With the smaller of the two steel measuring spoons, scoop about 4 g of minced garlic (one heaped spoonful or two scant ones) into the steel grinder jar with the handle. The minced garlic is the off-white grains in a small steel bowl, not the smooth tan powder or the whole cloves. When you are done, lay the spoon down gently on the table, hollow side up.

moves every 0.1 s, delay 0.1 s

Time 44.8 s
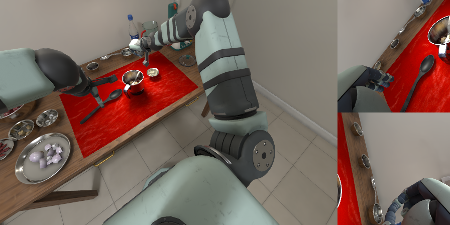C560 R461609404486590541412469537000t514532590i516542591m505536557r491534551e525532329 L436593325500600501559500419080t513510603i518411604m503411605r489410602e426517248

hold
hold
hold
hold
hold
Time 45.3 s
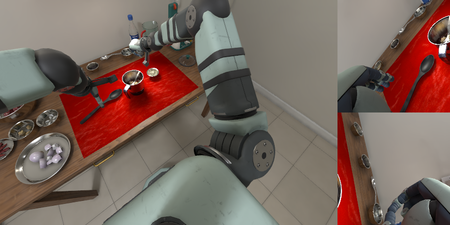C560 R461609404486590541412469537000t514532590i516542591m505536557r491534551e525532329 L436593325500600501559500419080t513510603i518411604m503411605r489410602e426517248

hold
hold
hold
hold
hold
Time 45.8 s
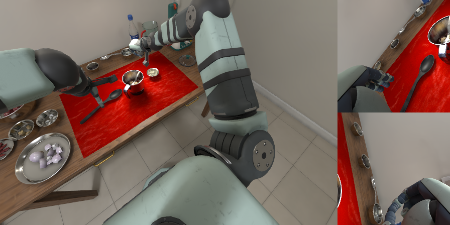C560 R461609404486590541412469537000t514532590i516542591m505536557r491534551e525532329 L436593325500600501559500419080t513510603i518411604m503411605r489410602e426517248

hold
hold
hold
hold
hold
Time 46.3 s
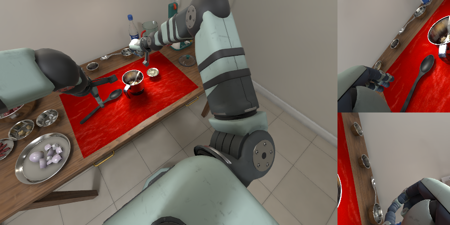C560 R461609404486590541412469537000t514532590i516542591m505536557r491534551e525532329 L436593325500600501559500419080t513510603i518411604m503411605r489410602e426517248

hold
hold
hold
hold
hold
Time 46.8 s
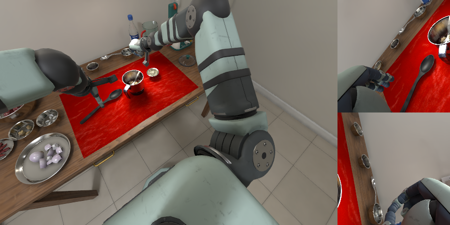C560 R461609404486590541412469537000t514532590i516542591m505536557r491534551e525532329 L436593325500600501559500419080t513510603i518411604m503411605r489410602e426517248

hold
hold
hold
hold
hold
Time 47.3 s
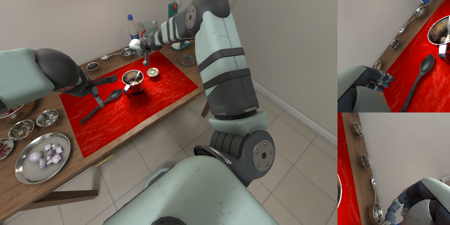C560 R461609404486590541412469537000t514532590i516542591m505536557r491534551e525532329 L436593325500600501559500419080t513510603i518411604m503411605r489410602e426517248

hold
hold
hold
hold
hold
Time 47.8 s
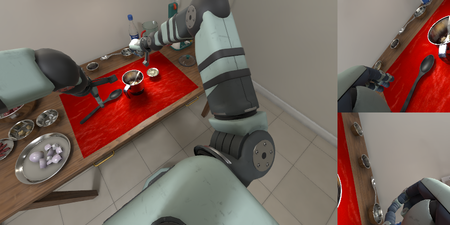C560 R461609404486590541412469537000t514532590i516542591m505536557r491534551e525532329 L436593325500600501559500419080t513510603i518411604m503411605r489410602e426517248

hold
hold
hold
hold
hold
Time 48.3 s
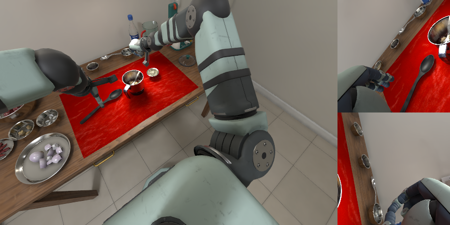C560 R461609404486590541412469537000t514532590i516542591m505536557r491534551e525532329 L436593325500600501559500419080t513510603i518411604m503411605r489410602e426517248

hold
hold
hold
hold
hold
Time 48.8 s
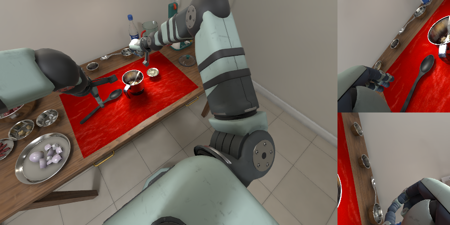C560 R461609404486590541412469537000t514532590i516542591m505536557r491534551e525532329 L436593325500600501559500419080t513510603i518411604m503411605r489410602e426517248

hold
hold
hold
hold
hold
